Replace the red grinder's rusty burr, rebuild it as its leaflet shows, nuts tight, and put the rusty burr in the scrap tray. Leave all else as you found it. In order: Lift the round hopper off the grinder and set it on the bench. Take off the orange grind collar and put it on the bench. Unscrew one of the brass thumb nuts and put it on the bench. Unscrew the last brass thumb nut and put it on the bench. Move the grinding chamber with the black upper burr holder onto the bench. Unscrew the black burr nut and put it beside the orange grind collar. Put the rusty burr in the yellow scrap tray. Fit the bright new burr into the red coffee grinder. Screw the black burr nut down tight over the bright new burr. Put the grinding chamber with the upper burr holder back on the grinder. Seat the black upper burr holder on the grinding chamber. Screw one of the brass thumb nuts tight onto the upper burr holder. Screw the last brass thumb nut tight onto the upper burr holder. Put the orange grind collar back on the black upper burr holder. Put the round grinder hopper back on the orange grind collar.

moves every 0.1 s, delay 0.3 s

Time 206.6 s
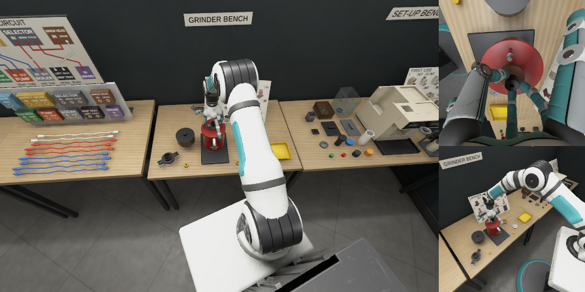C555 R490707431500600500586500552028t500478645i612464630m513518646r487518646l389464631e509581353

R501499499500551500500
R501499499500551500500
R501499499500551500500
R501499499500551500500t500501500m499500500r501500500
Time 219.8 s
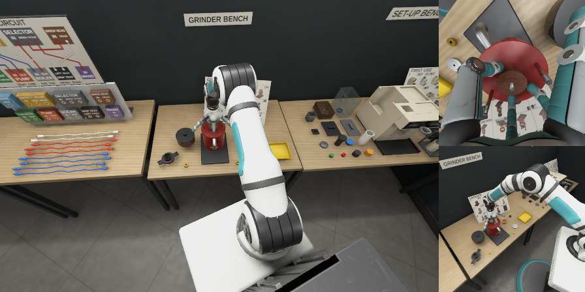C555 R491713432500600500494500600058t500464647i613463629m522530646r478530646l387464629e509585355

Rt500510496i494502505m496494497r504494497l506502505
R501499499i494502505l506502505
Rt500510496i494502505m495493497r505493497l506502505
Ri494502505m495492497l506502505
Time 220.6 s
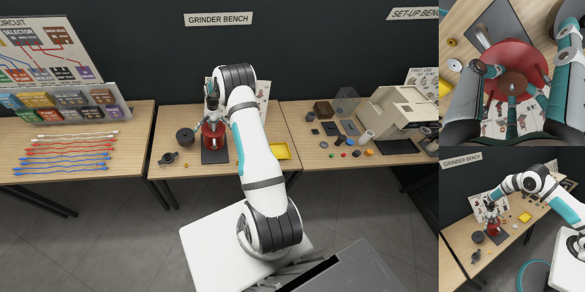C555 R490713431500600500494500600051t500468646i603466637m519528646r481527646l397466637e509585355

R509446497500509500500i493502504l507502504
R529463494500514500500l506502503
R550486491500518500500i496502502l505502502
R561498489500520500500
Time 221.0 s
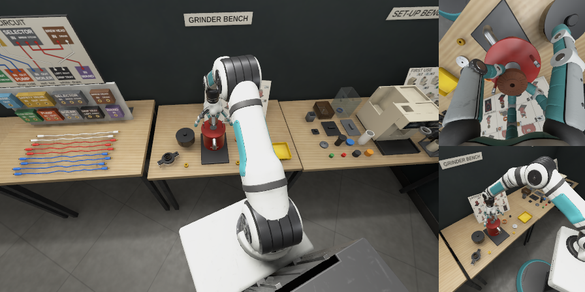C555 R491698431500600500498500600050t500467646i595469642m519527646r481527646l405469642e510577351

R562499489500520500500
R562498489500519500500
R561498488499519499500
R561498488500519499500
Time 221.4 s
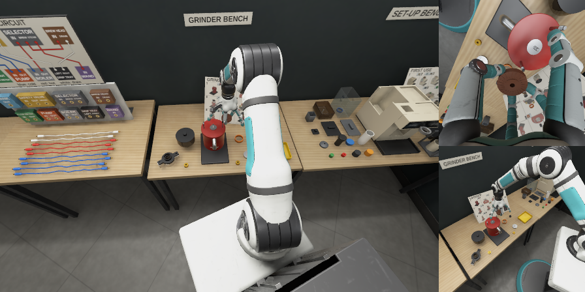C555 R512692427500600501525500597050t500467646i591471645m519527646r481527646l411471645e519568346

R560500488500519500500
R560501488500519500500
R560505488500519499500
R559510489500521499500
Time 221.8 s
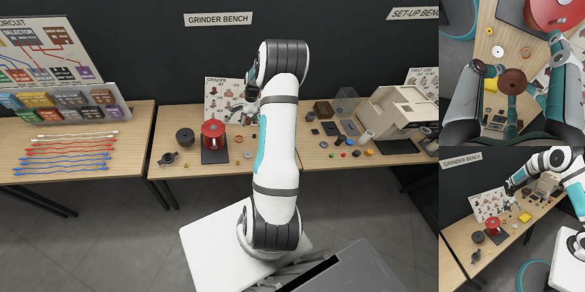C555 R539692422500600501552500585050t500467646i590471645m519527646r481527646l411471645e532564344

R557516489500523499500i499500501m496492497
R553525490500524500500
R548533490500525500500
R540542492500526499500
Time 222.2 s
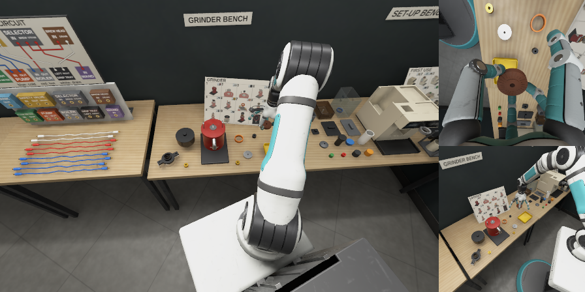C555 R565696418500600500576500565050t500467646i590471645m519527646r481527646l411471645e544565343

R531549493500526499500
R520554495500525499500
R512553496500522499500
R504542497501515499500
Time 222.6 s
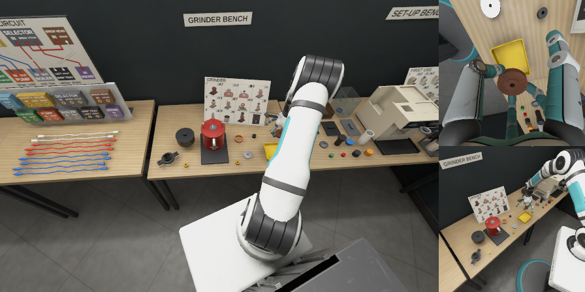C555 R584712414500600500595501532050t500467646i590471645m520527646r481527646l411471645e555575347

R500528498501508499500t500510496i501500499r504493498
R499513499
hold
Ri499500500
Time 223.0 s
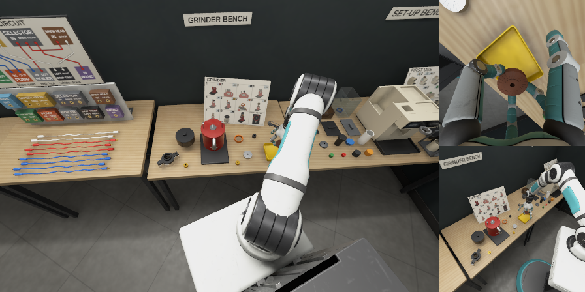C555 R589733413500600499600500504050t500467646i590471646m520527646r481527646l411471645e562592352

hold
hold
hold
hold
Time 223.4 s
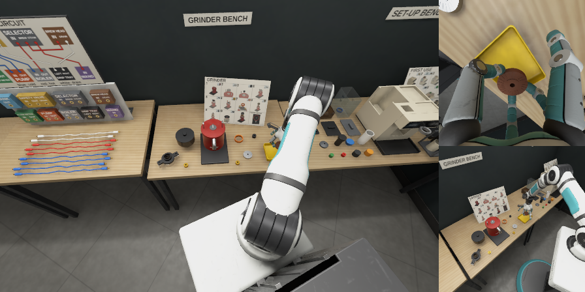C555 R589736413500600500600500503050t500467646i589471645m520527646r481527646l411471645e562594354

R498498499
hold
hold
hold
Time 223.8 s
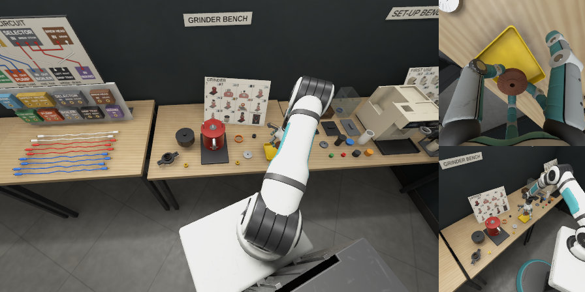C555 R589736413500600500600500503050t500467646i589471645m520527646r481527646l411471645e562594354

R499510499500499500500
R498523499500497501500
R498530499
R499528499501499500500
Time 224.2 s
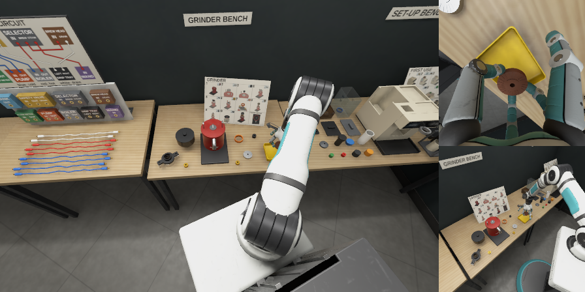C555 R589736413500600500600500503050t500467646i589471645m520527646r481527646l411471645e562594354

R499521498
R499513498t500507497m497494498r503494498
R500506499t500503499m499498499r501498499
R500501500t500499500m500501500r500501500
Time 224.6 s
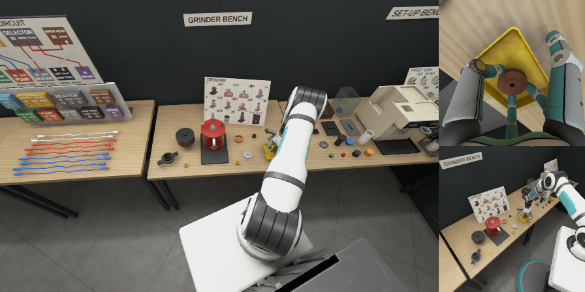C555 R588749413500600500600500506050t500467646i589471645m520527646r481527646l411471645e563604356

R500499499
Rm501501500r499501500
Rt500499500r499501500
Rt500497500i503499499m502502500r497503500l497499499
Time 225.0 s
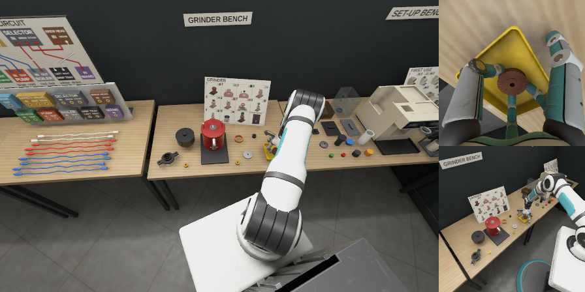C555 R588752413500600500600500506053t500465646i589471645m520528646r480528646l411471645e563608357

Rt500494500i510497495m503504500r496505500l490497495
Rt500494500i513496492l487496493
R499499499t500497500i513496492l487496492
R499497499i512496491l488496491
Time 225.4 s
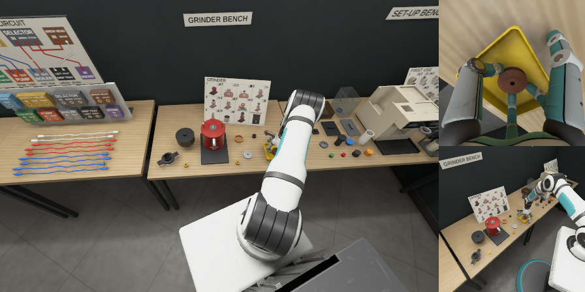C555 R588752413500600500600500506057t500463646i591471644m521530646r479529646l409471644e563608357

R499485499i510497492r499501501l490496492
R498471499500499500500t500499500i508497494m501502501r498502501l492497494
R489459498500492500500
R475457496500485500500r499501500
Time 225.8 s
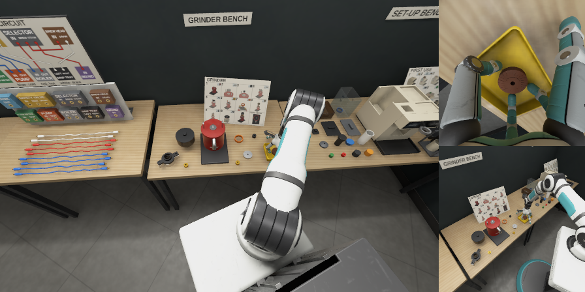C555 R588751413500600500600500506065t500459647i606466635m524532646r476533646l394466634e563607357

R459468494500483500500t500499500i501500499l499500499
R447483492500484500500
R441493492500485500500
R441498492499486500500
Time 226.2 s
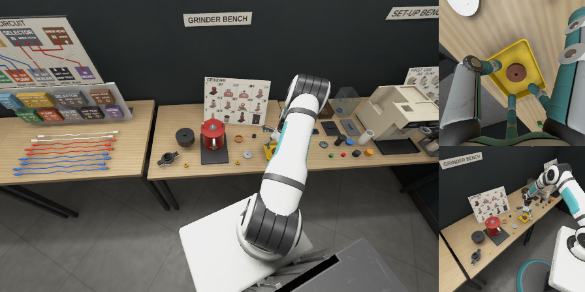C555 R580735412500600501598500521068t500458647i612463630m524534647r475535647l389464631e559593355

R442502492499486500500
R447506493500486501500
R466513494500489501500
R485517497500493501500
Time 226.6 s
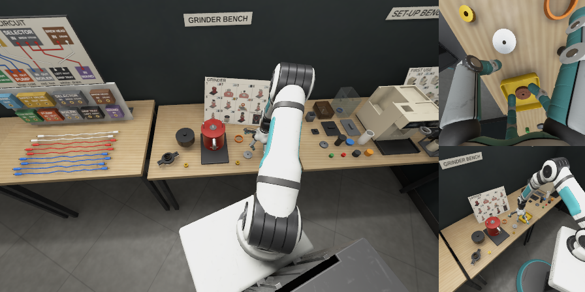C555 R556733409501600500591499542069t500457647i612464629m524534647r475535647l389464631e546584355

R496512499
hold
R501499499500500500500
hold
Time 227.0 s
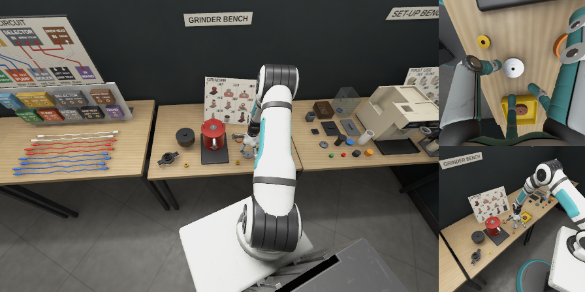C555 R543738408500600500584500555069t500457647i613464629m524534647r475535647l389464631e537586358

R500499499
hold
hold
hold
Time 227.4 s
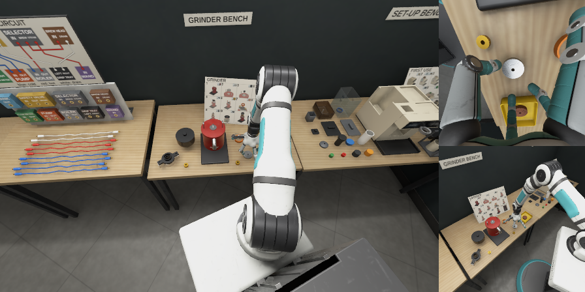C555 R543739408500600500584500555069t500457647i613464629m524534647r475535647l389464631e537587358

hold
hold
hold
R501508500
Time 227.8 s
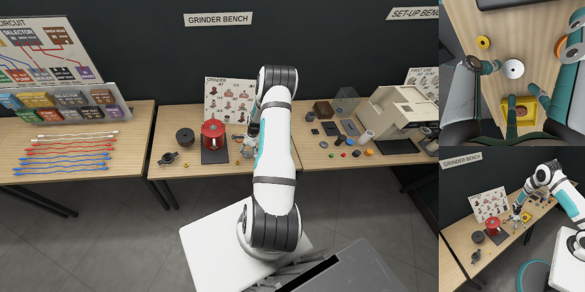C555 R543739408500600500584500555069t500457647i613464629m524534647r475535647l389464631e537587358

R501518500
R501523501
R500523501
R500520500501500500500
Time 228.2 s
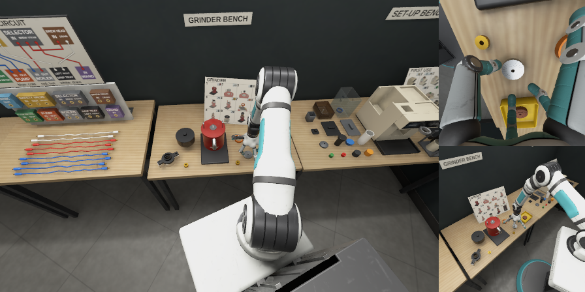C555 R543741408500600499584500555069t500457647i613464629m524534647r475535647l389464631e537589359

R500515499t500502500m499498500r501498500
R500508499t500505500m497495500r503495500
R500503499t500508500m495492500r505493500
Rt500510500m494491500r506492500
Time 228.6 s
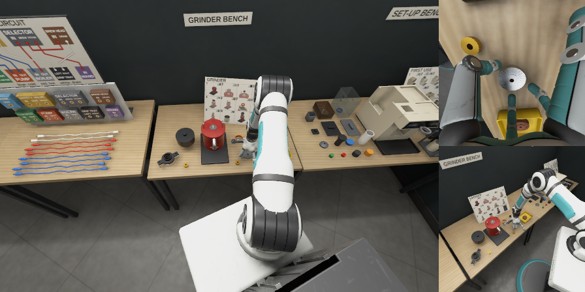C555 R543751408500600500584500555069t500457647i613464629m524534647r475535647l389464631e538597361

Rm496495500r504496500
Rt500499500m496495500r502498500
Rt500504498i499500501m498497498r503496498l499500499
Rt500508497i496501504m496494497r505493497l502500501
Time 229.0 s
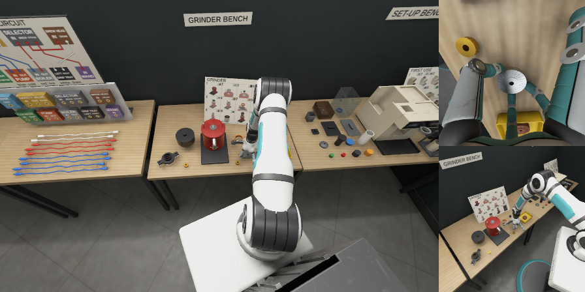C555 R543753409500600500584500555052t500466647i613464629m519526647r480528647l389464631e538599362

Rt500513495i494502505m494493496r506491496l505501504
Ri494502505l506502505
Ri494502505m494492496r506491496l505502504
R500497499t500511496i494502505l503501502
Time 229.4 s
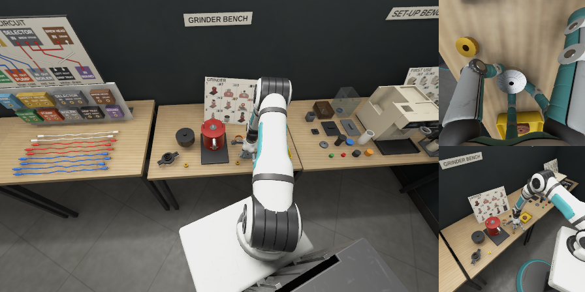C555 R543753408500600500584500555050t500467646i611464631m519525647r480527647l392465633e538599362

R500484499500499500500i494502504
R500468499500498500500i494502504
R499452500500493500500i493502504l498500499
R497442501500488500500i493502504
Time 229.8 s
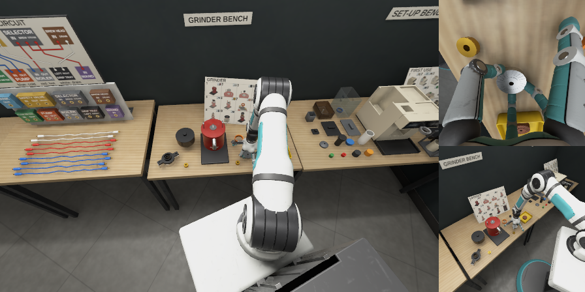C555 R543752408500600500583500555049t500467646i603467637m518525646r480527647l401468641e538599362

R493437502500486500500i493502504r505490496
R489437503500485500500i494502503
R484439506499483500500
R479441508499482500500
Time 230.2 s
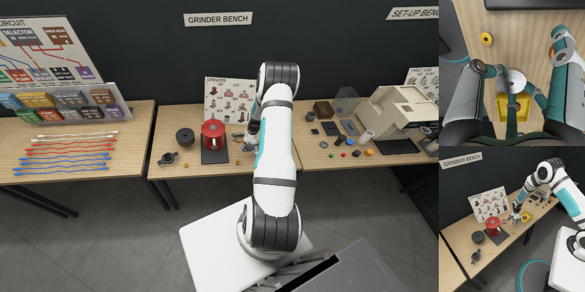C555 R542731409500600501576500565049t500467646i595469642m518525646r480527647l401468641e537584356

R472446512500481500500
R465451514500480500500
R458459517499479500500
R452468520499479500500i499500501m496493497
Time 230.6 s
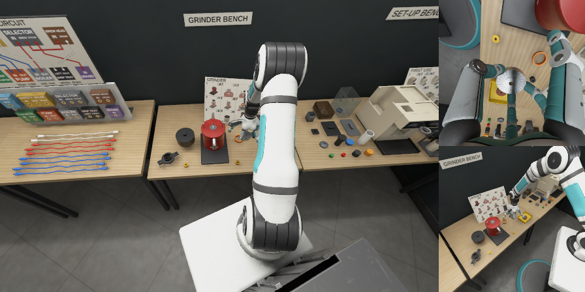C555 R534705412500600501557499582049t500467646i590471644m518525646r480527647l400468640e532567346

R448478522500480501500
R445487522500481501500
R445499522500482500500
R449511521500484500500
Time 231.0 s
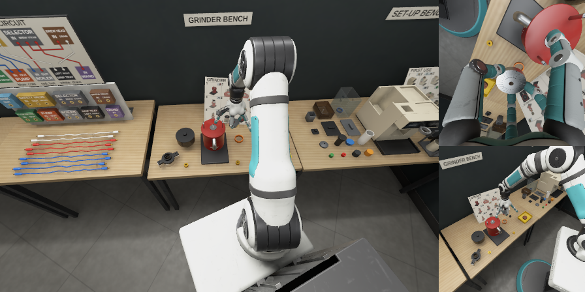C555 R515689421500600500528500596049t500467646i590471645m518525646r480527647l400468640e523562342

R465526515500486501500
R482536507501488501500
R494532502501493501500
R500519500
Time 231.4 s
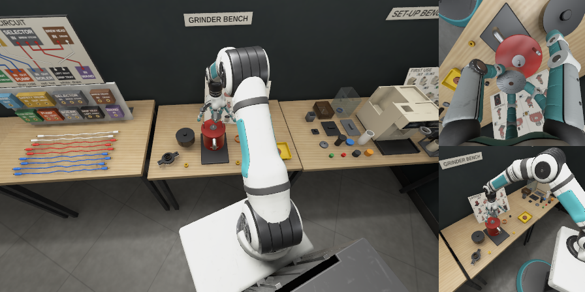C555 R493691430501600499502501600049t500467646i589471645m518525646r480527647l400468640e513570347

R502507499
hold
R501499499
hold
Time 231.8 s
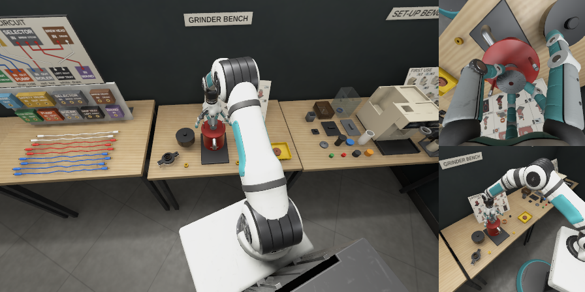C555 R490703431500600500493500600049t500467646i589471645m518525646r480527647l400468640e510579352

hold
hold
R501500499
R501502499
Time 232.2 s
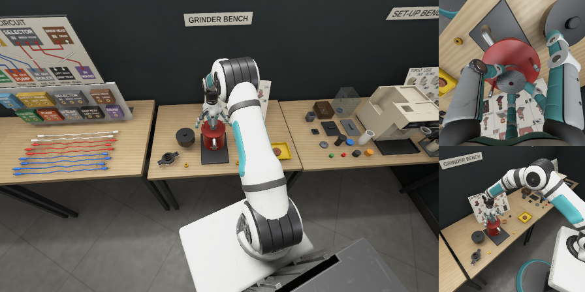C555 R490704431500600500494500600049t500467646i589471645m518525646r480527647l400468640e510579352

R501503499
R501503499
R501503499
R500503499
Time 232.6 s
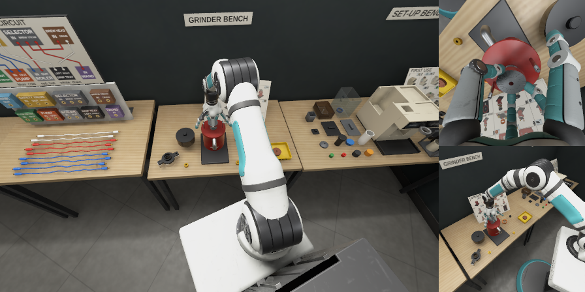C555 R490705431500600500494500600049t500467646i589471645m518525646r480527647l400468640e510580352

R500504499
R500504499
R500504499
R500504499
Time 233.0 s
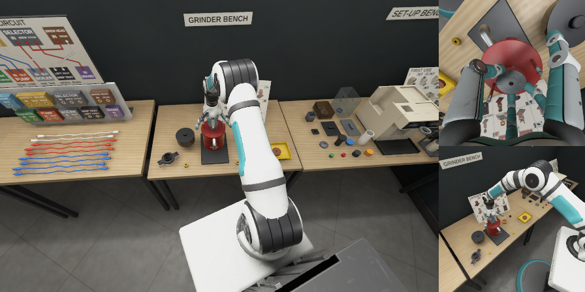C555 R490707431500600500494500600049t500467646i589471645m518525646r480527646l400468640e509581353

R500504499
R500504499
R500503499
R500503499
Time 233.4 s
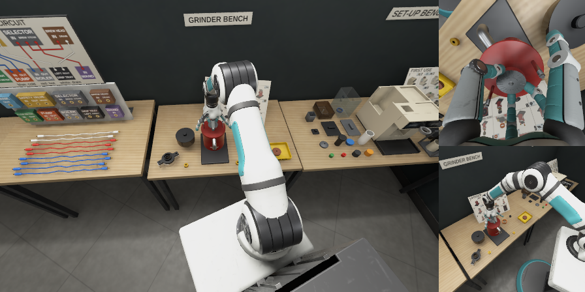C555 R490709431500600500494500600049t500467646i589471645m518525646r480527646l400468640e509582354

R500502499
R500502499
hold
hold
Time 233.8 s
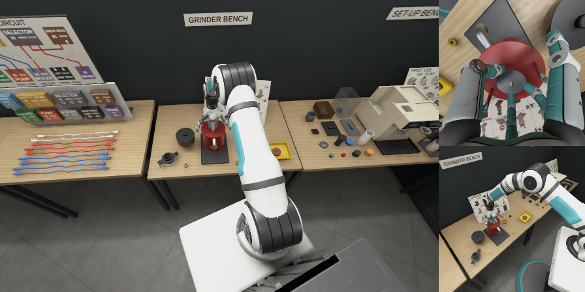C555 R490711431500600500494500600049t500467646i589471645m518525646r480527646l400468640e509584354

hold
Rt500506498m499496499r503495498
Rt500501500m500499500r500499500
Rt500499500m500501500r500501500
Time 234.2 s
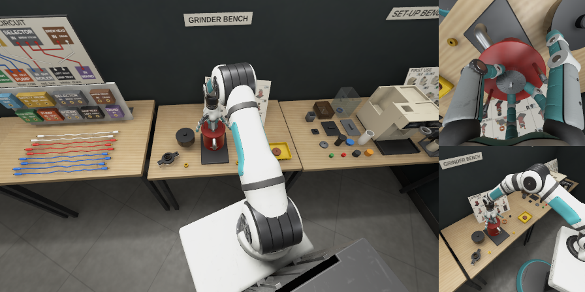C555 R490712432500600500494500600049t500467646i589471645m518525646r480527646l400468640e509584355

Rm501501500
R501499499t500499500r500501500
Rt500499500m501501500r499501500
Rt500495500i502500499m503504500r497504500l499500499
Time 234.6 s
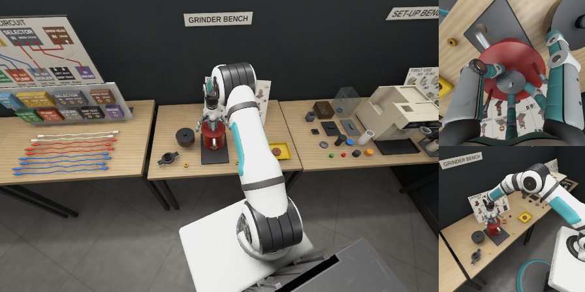C555 R490712432500600500494500600052t500466647i589471645m518526647r478528647l400468640e509584355

Rt500492500i512496493m506507500r496506500l494498495
Rt500494500i513496492m505507500r497505500l495498496
Ri513496492l488496490
R501499499i512496491m502502500
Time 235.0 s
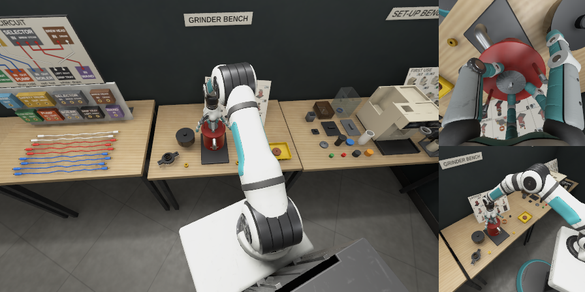C555 R490712432500600500494500600058t500462647i590471645m520529647r477531647l401468640e509584355

Ri510497492l492497494
Ri505498496l497499497
Ri504499496l496499496
Rl496498496
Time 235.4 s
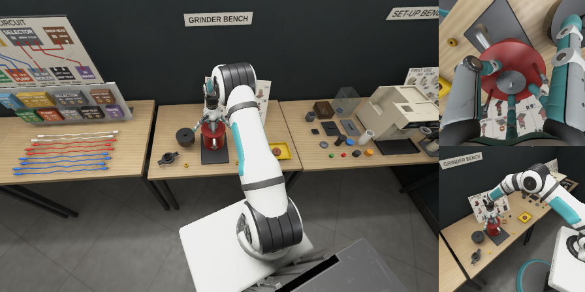C555 R490712431500600500494500600069t500458647i608465634m525534647r475534647l393466635e509584355

hold
R501491499l498499498
R501478499
R502462500500499500500
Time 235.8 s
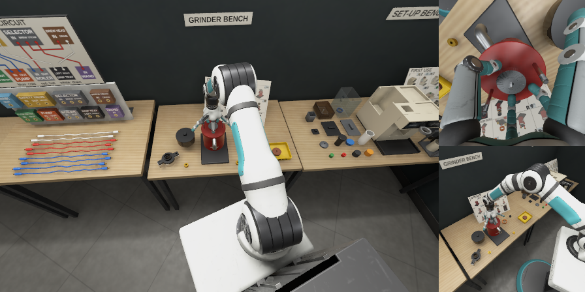C555 R490712432500600500494500600069t500458647i612464630m525534647r474535647l389464630e509584355

R504449500500498500500
R518455502500496500500t500504500m498497500r503497500
R540476507500493500500t500507500m496494500r505494500
R556494510499492500500t500507500m494492500r506491500
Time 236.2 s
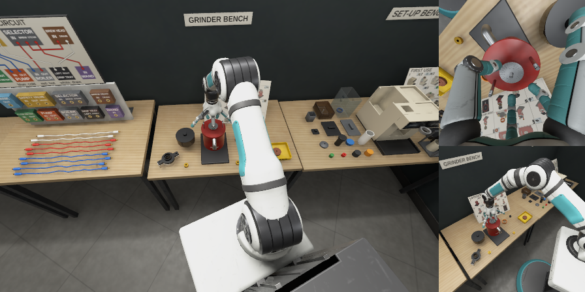C555 R490700432500600500493500600069t500458647i612464629m525534647r475535647l387463629e510579352

R561501512500492500500t500505500m497496500r503495500
R560504511500492500500t500505500m497496500r503496500
R559507510500492500500t500504499m498498499r502497499l501500501
R557513510500491499500t500501500m499499500r502498500l500501500
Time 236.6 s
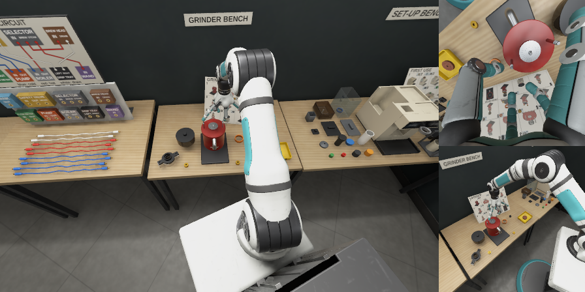C555 R508691435500600500483500599054t500465647i612464629m521528647r479528647l387463629e517572350

R555520510500491499500t500502499m499499499r502498499l500500501
R551528509500490500500t500505498i497501502m497496498r503496498l502501502
R547535508501490500500t500501500i501500500m499499500r500501500l499500500
R539543507501490499500t500499501r499501501
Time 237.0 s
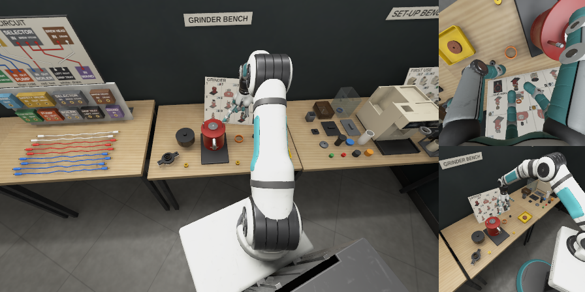C555 R533696440500600500470500595047t500469646i612464629m519526646r482525647l388464629e529577353

R530549505501489499500
R521553503501490499500
R513555502501491500500t500499500
R507549500501493500500
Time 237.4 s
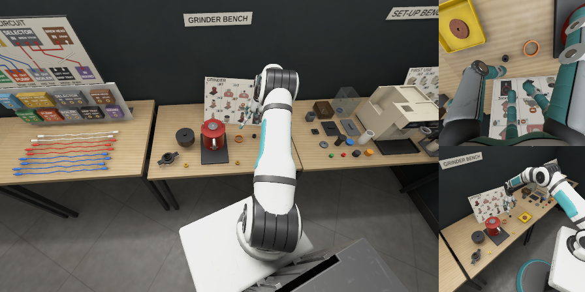C555 R552713443499600499455500589045t500470646i613464629m518525646r482525647l387464629e539591359

R502536499501496499500
R500520499501498499500
R499508499
hold
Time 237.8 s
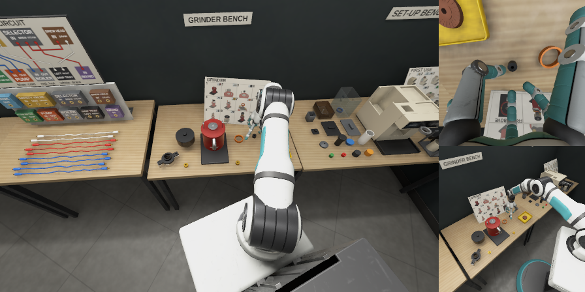C555 R558735444499600499445500583046t500469646i613464629m518525646r482525647l387464629e543610363

R499498499
hold
hold
hold
